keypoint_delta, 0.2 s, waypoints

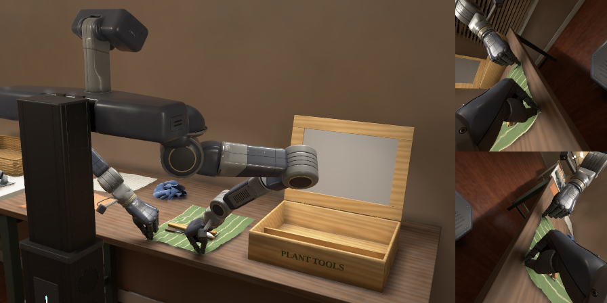R -74 703 1413, 16 94 30, -89 0 46, 0, tips 14 40 125, 16 53 126, 6 44 64, -10 41 57, -22 41 52. L -256 703 1508, 15 94 30, -89 0 46, 0, tips 13 -40 125, 16 -53 126, 6 -44 66, -10 -40 59, -21 -40 53. Base. Camera 1538, 1 25 97, 100 -2 0

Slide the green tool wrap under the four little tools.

R507482514493504485493505485t502512497i502490497m500501499r500502499l500500500 L507482513492505488492505488t503489497i502510497m500500498r499499498l500499498 B501501500
